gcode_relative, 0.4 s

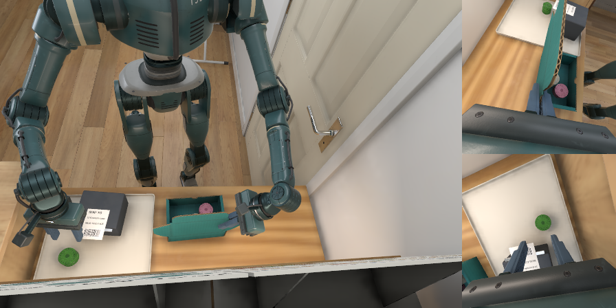R 464 -368 115, 20 -7 -98, -39 -92 -1, 48. L 565 25 129, -14 -62 -77, -97 22 -1, 2. Base. Camera 763 -159 875, -46 32 -83, 36 92 16

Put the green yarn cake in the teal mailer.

T1 G91 G1 X14.7 Y-20.8 Z-39.6 A-0.2 B0.4 C0.0 S47.9
T2 G91 G1 X0.0 Y0.0 Z0.0 A0.0 B0.0 C0.0 S0.0
